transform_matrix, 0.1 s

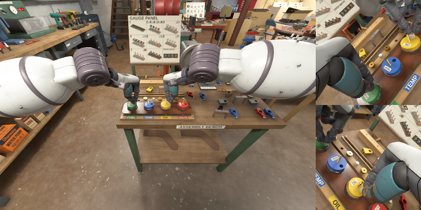R 687 -57 97, 5 3 -100, 91 42 6, 0, tips 21 48 153, 25 65 155, 9 54 88. L 688 116 89, 7 -3 -100, -91 42 -7, 0, tips 21 -50 153, 25 -65 155, 9 -55 79. Base. Head 0 43. Camera 259 0 450, 73 0 -68, 0 -100 0
right matrix: -0.419 0.907 0.051 0.687 0.908 0.418 0.032 -0.057 0.008 0.060 -0.998 0.097; gripper: 0.000; thumb: 0.021 0.048 0.153; index: 0.025 0.065 0.155; middle: 0.009 0.054 0.088
left matrix: -0.418 -0.906 0.069 0.688 -0.909 0.417 -0.028 0.116 -0.004 -0.074 -0.997 0.089; gripper: 0.000; thumb: 0.021 -0.050 0.153; index: 0.025 -0.065 0.155; middle: 0.009 -0.055 0.079
base: 0.000 0.000 0.000
head: 0.001 0.750

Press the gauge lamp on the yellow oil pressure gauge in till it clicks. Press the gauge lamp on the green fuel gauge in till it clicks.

right matrix: -0.419 0.907 0.049 0.690 0.908 0.418 0.032 -0.056 0.008 0.058 -0.998 0.095; thumb: 0.021 0.051 0.152; index: 0.025 0.062 0.155; middle: 0.009 0.054 0.087
left matrix: -0.418 -0.907 0.057 0.688 -0.908 0.418 -0.022 0.117 -0.004 -0.061 -0.998 0.074; thumb: 0.022 -0.062 0.149; index: 0.027 -0.051 0.150; middle: 0.009 -0.055 0.078
